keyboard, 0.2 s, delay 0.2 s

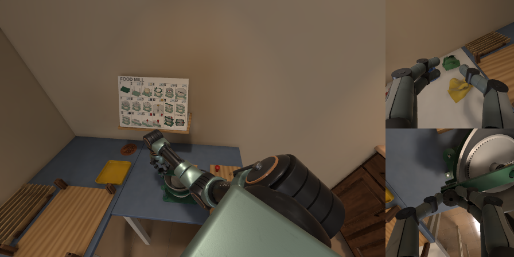R -175 694 471, 0 100 0, 92 0 -40, 19, tips 0 -18 145, 12 17 146, -12 19 146. L -583 532 -58, -91 34 23, 36 39 85, 32, tips 0 25 145, 12 -24 147, -12 -24 147. Base. Head -48 40. Camera 896, 0 64 76, 100 0 0

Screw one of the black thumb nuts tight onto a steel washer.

R> d1 f1 w1 e5 x17 index 0 1 2 middle 0 -1 -1
